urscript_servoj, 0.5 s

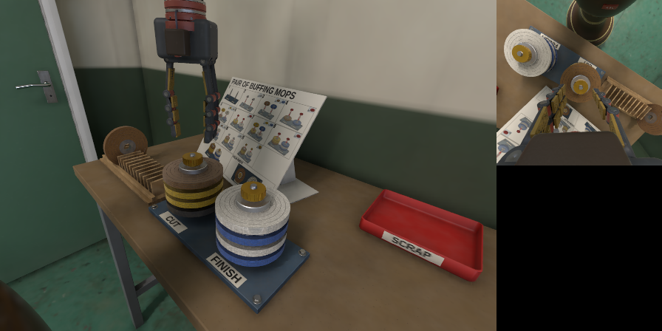R joints 15 0 25 108 1 47 160, 482 -119 209, 0 1 -100, -7 100 1, 58. Torso joints 250. Base. Camera 87 -328 344, 87 21 -44, 25 -97 4
servoj([0.2640, 0.0074, 0.4315, 1.8833, 0.0138, 0.8199, 2.7948])
rq_move(143)
set_torso([0.250])
set_base([0.000, 0.000, 0.0000])

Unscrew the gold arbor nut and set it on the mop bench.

servoj([0.2649, 0.0121, 0.4369, 1.8844, 0.0055, 0.8071, 2.8417])
set_base([0.000, 0.000, -0.0001])
